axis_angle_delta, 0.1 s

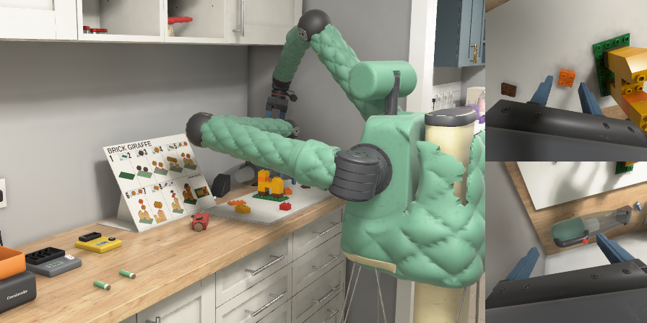R 731 -468 259, 11 14 -98, -1 99 14, 110. L 563 -283 63, 0 0 -100, 53 84 0, 50. Camera -545 1833 576, 52 -84 -18, -85 -53 0

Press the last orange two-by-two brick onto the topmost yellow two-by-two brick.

right position: 0.0 0.0 0.0; rotation: 0.51 -0.65 0.56 0.1
left position: 0.0 0.0 -0.2; rotation: -0.43 -0.30 0.85 0.2
